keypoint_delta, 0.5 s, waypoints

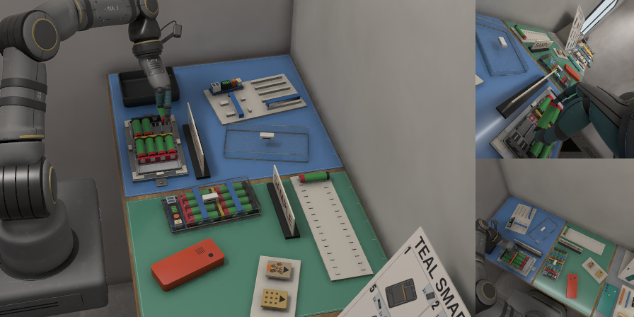R -154 958 1266, 1 100 0, 30 0 -95, 40, tips 13 2 104, 13 73 105, 6 37 55. Base. Camera 1043, 1 66 75, 100 -1 0

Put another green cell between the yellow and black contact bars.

R480530511508499487491500513t500507500i501492500m500500500
